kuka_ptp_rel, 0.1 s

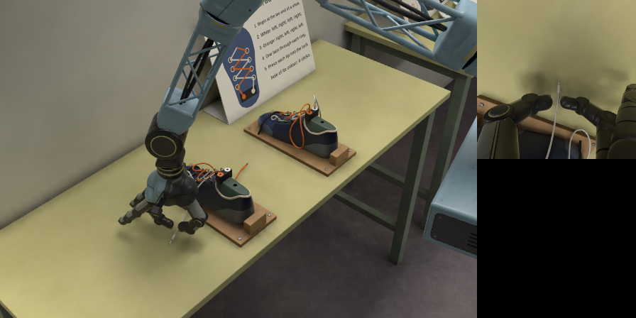R joints -9 65 7 92 -14 24 13, 739 166 28, 1 1 -100, 98 20 1, 12, tips 0 -19 158, 30 123 158, 0 16 160, -30 124 157. Torso joints 693. Base. Camera 60 969 1087, 41 -66 -63, -86 -52 -2

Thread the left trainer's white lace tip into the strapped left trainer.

PTP_REL {A1 -0.04, A2 0.66, A3 -0.10, A4 -0.53, A5 0.09, A6 -0.20, A7 0.12}
